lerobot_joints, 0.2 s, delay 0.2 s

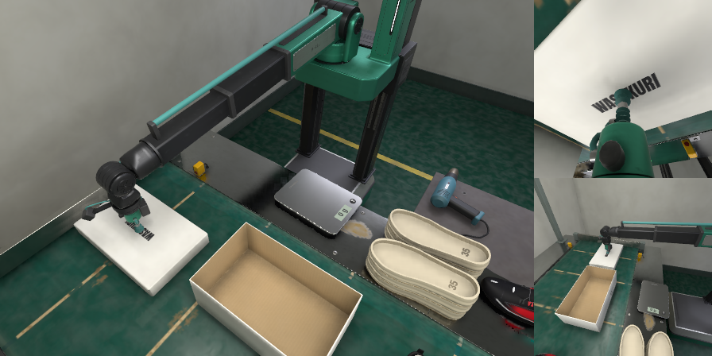R joints 3 84 219 219 0 -84 16, 961 -51 812, 0 0 -100, -32 -95 0, 0. Torso joints 600. Camera 1179 543 1547, -56 -42 -71, -60 80 0
{"j1.pos": 3.2, "j2.pos": 84.0, "j3.pos": 218.7, "j4.pos": 218.7, "j5.pos": 0.0, "j6.pos": -83.9, "j7.pos": 15.6, "grip.pos": 0, "t1.pos": 599.8}

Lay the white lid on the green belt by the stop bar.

{"j1.pos": 3.2, "j2.pos": 84.0, "j3.pos": 218.7, "j4.pos": 218.7, "j5.pos": 0.0, "j6.pos": -83.8, "j7.pos": 15.6, "grip.pos": 100, "t1.pos": 599.8}
